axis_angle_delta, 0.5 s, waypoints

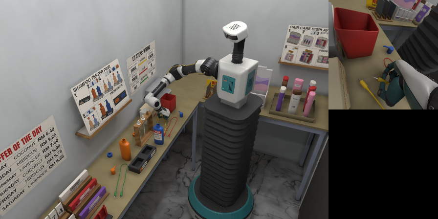R 166 -484 28, 0 -26 -96, -83 54 -15, 1, tips 18 34 106, 21 55 108, 6 45 63, -10 42 57, -22 41 51. Base. Camera 1381 675 1264, -60 -56 -57, -66 75 -4

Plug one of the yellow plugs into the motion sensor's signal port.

position: 4.5 0.1 0.2; rotation: -0.05 -0.29 0.96 32.4; gripper: 0.0; thumb: 0.0 0.3 -0.3; index: 0.0 -0.9 -0.6; middle: 0.0 0.0 0.0; ring: 0.0 0.1 -0.1; little: 0.0 0.0 0.0
base: 0.0 0.0 0.0
